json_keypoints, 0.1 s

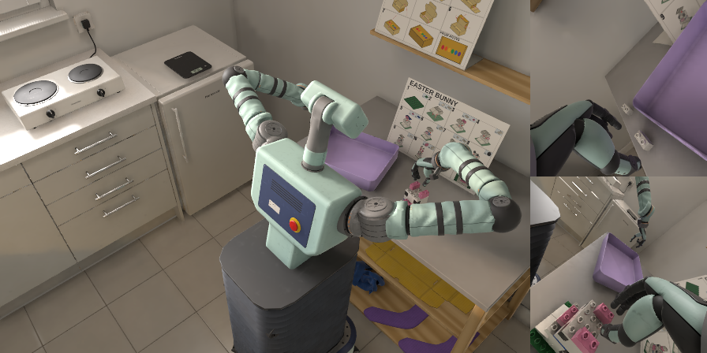R 456 -134 168, 0 -3 -100, 18 98 -3, 24, tips 13 20 104, 19 57 105, 4 57 105. L 502 421 83, -1 0 -100, -99 -12 1, 30, tips 13 -9 105, 13 -68 105, 5 -36 63. Base. Camera -619 -704 1298, 42 58 -70, 78 -63 -5
{"right": {"points": [457.0, -131.0, 287.6, 452.5, -156.1, 168.3, 460.3, -112.3, 167.1], "thumb": [13.1, 20.2, 104.3], "index": [18.9, 57.2, 105.3], "middle": [4.2, 57.3, 105.5]}, "left": {"points": [503.8, 421.9, 202.6, 477.3, 418.4, 83.0, 527.1, 424.4, 82.3], "thumb": [12.6, -9.4, 104.6], "index": [12.9, -67.9, 105.2], "middle": [5.1, -36.4, 62.8]}, "base": [0.0, 0.0, 0.000]}

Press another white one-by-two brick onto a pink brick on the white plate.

{"right": {"points": [445.6, -178.1, 300.2, 439.7, -201.8, 180.7, 449.8, -159.0, 179.8], "thumb": [13.1, 21.2, 104.3], "index": [18.9, 57.8, 105.3], "middle": [4.8, 57.2, 105.5]}, "left": {"points": [520.3, 420.8, 172.7, 497.3, 417.8, 52.6, 543.9, 424.7, 52.7], "thumb": [12.6, -10.4, 104.6], "index": [12.9, -67.0, 105.2], "middle": [5.1, -36.4, 61.8]}, "base": [0.0, -0.1, 0.000]}
